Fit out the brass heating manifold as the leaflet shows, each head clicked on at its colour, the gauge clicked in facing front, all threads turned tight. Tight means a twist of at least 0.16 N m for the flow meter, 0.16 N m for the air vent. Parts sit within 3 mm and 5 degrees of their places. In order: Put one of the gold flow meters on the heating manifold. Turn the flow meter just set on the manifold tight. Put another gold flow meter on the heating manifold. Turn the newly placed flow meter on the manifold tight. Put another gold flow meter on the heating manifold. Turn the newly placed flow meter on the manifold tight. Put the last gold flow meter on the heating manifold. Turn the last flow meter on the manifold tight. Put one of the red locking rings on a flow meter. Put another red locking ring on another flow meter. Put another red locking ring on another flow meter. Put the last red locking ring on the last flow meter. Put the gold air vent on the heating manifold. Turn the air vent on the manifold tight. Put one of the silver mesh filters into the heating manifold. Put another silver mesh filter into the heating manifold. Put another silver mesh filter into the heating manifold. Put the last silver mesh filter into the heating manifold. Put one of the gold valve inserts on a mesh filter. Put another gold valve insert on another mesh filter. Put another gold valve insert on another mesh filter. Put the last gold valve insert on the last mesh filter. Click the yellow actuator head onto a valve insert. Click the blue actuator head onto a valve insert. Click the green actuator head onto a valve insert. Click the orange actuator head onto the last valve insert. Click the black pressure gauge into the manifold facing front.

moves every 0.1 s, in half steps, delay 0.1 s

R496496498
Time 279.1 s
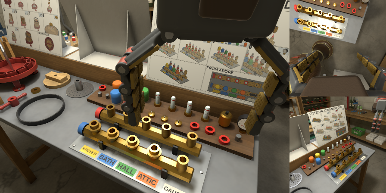C538 R512546293500600500597500477132e431418258

B503497500
B512489500
B522480500
B530473500
B531472500
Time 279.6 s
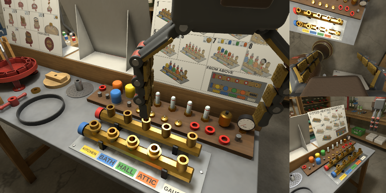C538 R520546298500600500597500477132e440418264

B527476500
B517484500
hold
hold
hold
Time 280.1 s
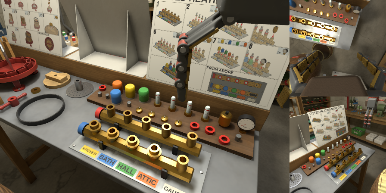C538 R529546305500600500597500477132e447417269

hold
hold
hold
hold
hold
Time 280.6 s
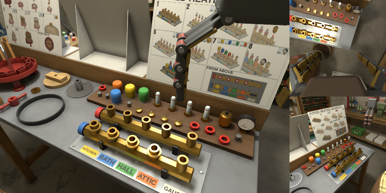C538 R529547305499600500597500477132e449418270

R489500517500504500500
R488510543500508500500
R483520572500512500500
R478522590501516498500
R474524599501518498500
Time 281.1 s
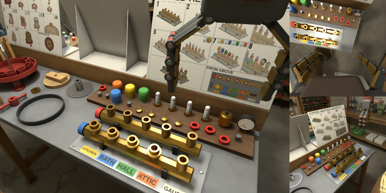C538 R526550318500600499595500469132e451420276

R474526599503518499500
R475528597503518499500
R476530591503518499500
R480528577503516499500
R484524559502512501500
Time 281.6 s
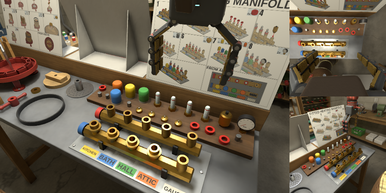C538 R521558342501600499589499455132e454425288

R489518532
R494512513503502499500
R496506500
R496500498
hold
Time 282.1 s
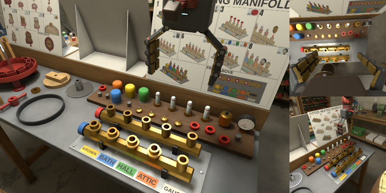C538 R519562347501600500588499452132e456427292

hold
hold
hold
R495492496
hold
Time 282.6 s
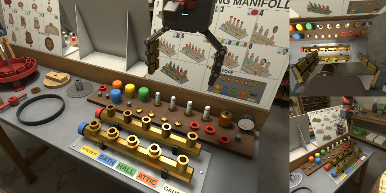C538 R519562347501600500588499452132e455427292

R496494498
hold
hold
R493510519500500500460
R486528542500500500460
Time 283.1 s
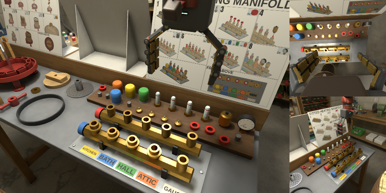C538 R519561347501600500588499452132e455427291

R480548568500500500460
R479560583
R476564591
R476566591502500501460
R475566588502500501460
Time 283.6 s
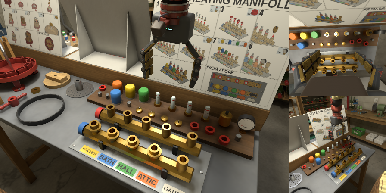C538 R514578369500600499588499452113e461439309

R476566586503500499460
R478560576503498499460
R484550561504498500460
R490534535504500500460
R496520513503500499460
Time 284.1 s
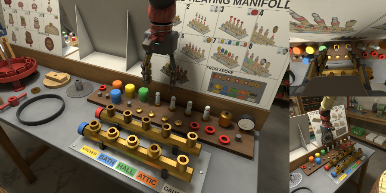C538 R510592386500600499588500452072e463451321

R497506501
hold
hold
hold
hold
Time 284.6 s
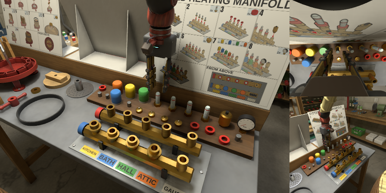C538 R509594387500600500588500452036e463453323

R498514499
R496532498500502500500
R496550498
R498552499
R496550498
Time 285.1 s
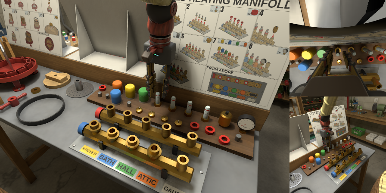C538 R509603387500600499587500452036e465459326

R496542498503500499482
R496528498
R499514497
R499502497
hold
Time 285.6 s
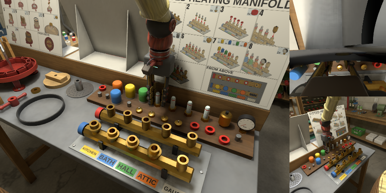C538 R509611387500600501587500452026e467463328

hold
R496472498
R493444496500498500492
R482412491500484500500
R468398480498464499500
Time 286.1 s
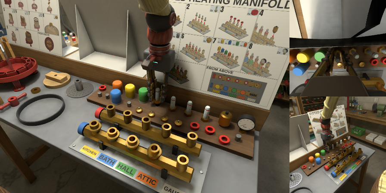C538 R509604387500600501588500453025e466460326

R450402471498432499500
R434422463497406501500
R425448459497392501500
R422468459499388502500
R421486457499386502500
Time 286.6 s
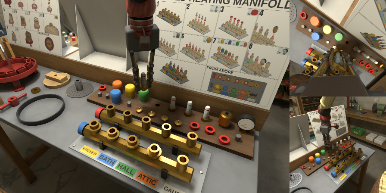C538 R492585378501600500595499532025e452440314

R423494458499386502500
R423502458497386501500
R426510459500388500500
R434518463500392500500
R442520467499404502500
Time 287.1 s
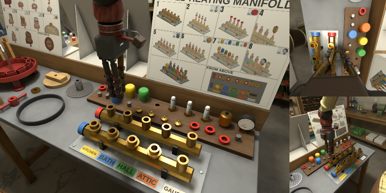C538 R474587368501600500525500597025e442434309

R464518478499440502500
R483514489499474502500
R495506496
R499500497
hold
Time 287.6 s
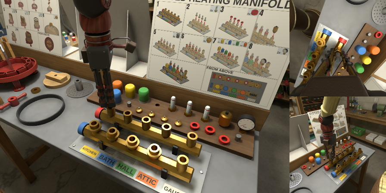C538 R469590365500600499497501600025e441435310

hold
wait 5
R501498498
hold
hold
hold
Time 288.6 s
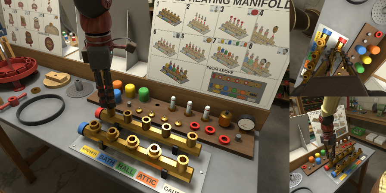C538 R469590365500600499497501600025e441435310

R499498497
R500502500
R500504500
R500506500
R499506497503500499500
R500506500
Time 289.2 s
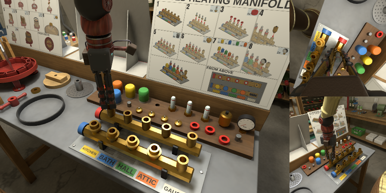C538 R469592365500600500497500600025e442436311

R501496498500500500500
hold
hold
hold
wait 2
R500498500500548500500
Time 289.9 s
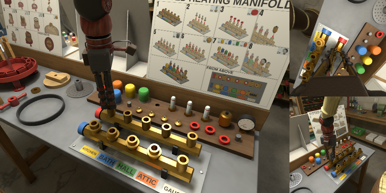C538 R469592365500600500497500600025e442436311

R500498500500598500500
R502498501500624500500
R502498501500624500500
R502498501500624500500
R502498501500624500500
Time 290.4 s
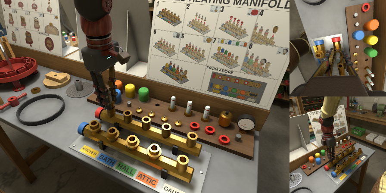C538 R469592365500600500575500567025e442436311

R502498501500626500500
R502498501500626500500
R502498501500624500500
R502498501500624500500
R503498499500624500500
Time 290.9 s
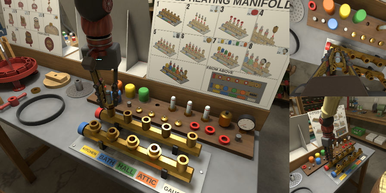C538 R469592365500600500596500474025e442436311

R503498499500624500500
R503498499500624500500
R503498499500626500500
R503498499500626500500
R503498499500624500500
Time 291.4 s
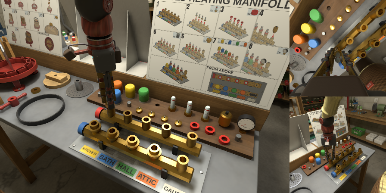C538 R469592365500600500509500400025e442436311

R503498499500624500500
R501498498500624500500
R501498498500624500500
R501500498500618500511
R501498498500584500500
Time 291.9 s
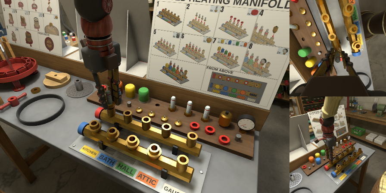C538 R469592365500600500416500446025e442436311

R501498498500544500500
R503498499500516500500
hold
R499498497
R497498496500492500500
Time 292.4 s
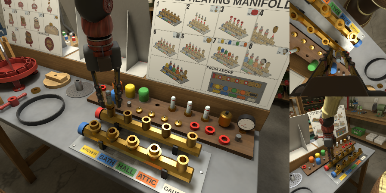C538 R470592365500600500404500473036e442436311

R496496498500452500500
R498496499500408500500
R498496499500382500500
R499498497500376500500
R499498497500376500500
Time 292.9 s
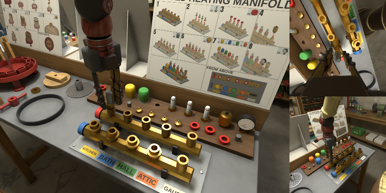C538 R469592365500600500439500421036e442436311

R501498498500376500500
R500496500500378500500
R499496497500378500500
R499496497500376500500
R499498497500376500500
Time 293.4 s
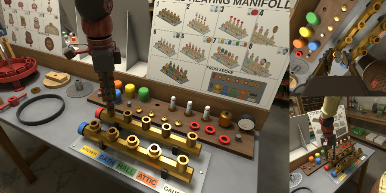C538 R469592365500600500542500409036e442436311

R500498500500378500500
R500498500500378500500
R501496498500376500500
R499496497500376500500
R499496497502376501500
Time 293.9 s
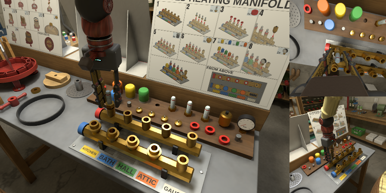C538 R470593365500600500600500496036e442437311

R498496499502378501500
R501496498500378500500
R501498498501376498500
R500498500500376500500
R498496499500378500500
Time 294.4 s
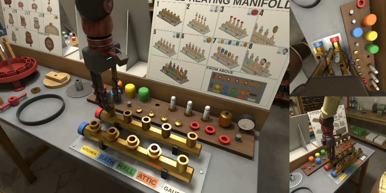C538 R470593365500600500550500587036e442437311

R498496499500378500500
R499498497502376501482
R499498497502376501500
R499496497500384500500
R499496497501426498500
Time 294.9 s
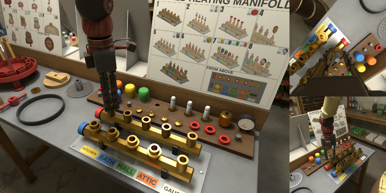C538 R469593365500600500446500584036e442437311

R499496497500470500500
hold
hold
hold
hold
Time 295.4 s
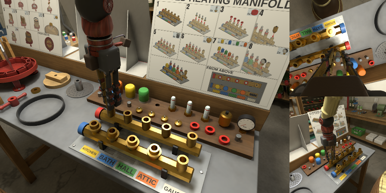C538 R469592365500600500429500570025e442437311

hold
R499498497500548500500
R499498497500596500500
R498498499500620500500
R498498499500620500500
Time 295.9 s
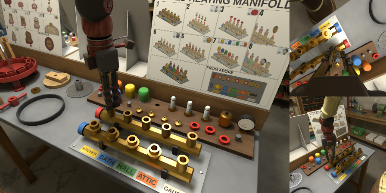C538 R470593365500600500454500589025e442437311

R498498499500622500500
R500498500500622500500
R499498502500622500500
R499498502500622500500
R499498502500622500500
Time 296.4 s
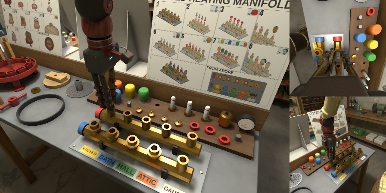C538 R470593365500600500556500583025e442437311

R499498502500622500500
R501498503500622500500
R501498503500622500500
R501498503500622500500
R501498503501622498500
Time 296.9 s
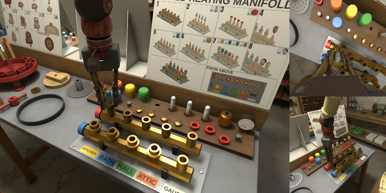C538 R469593365500600499598500479025e442437311

R503498504501622498500
R504498502501620498500
R504498502501620498500
R504498502501622498500
R504498502501622498500
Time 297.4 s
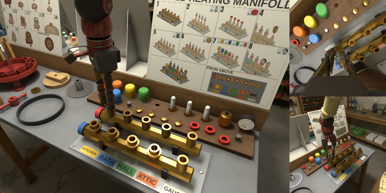C538 R469593365499600500528500404025e442437311

R504498500501622498500
R504498500501622498500
R504498500498622499500
R503498499498622499500
R503498499498614499511
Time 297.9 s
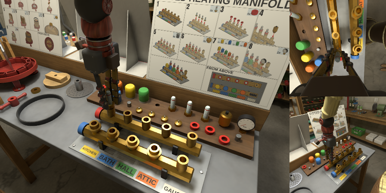C538 R469593365499600500428499430025e442437311

R504498497501580498500
R504496497501544498500
hold
R501496498500504500500
hold
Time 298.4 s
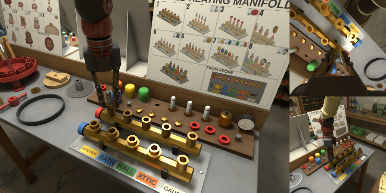C538 R469593366500600500404500473031e442437311

R499498497500492500500
R499498497500452500500
R499498497500406500500
R499496497501382498500
R499496497501378498500
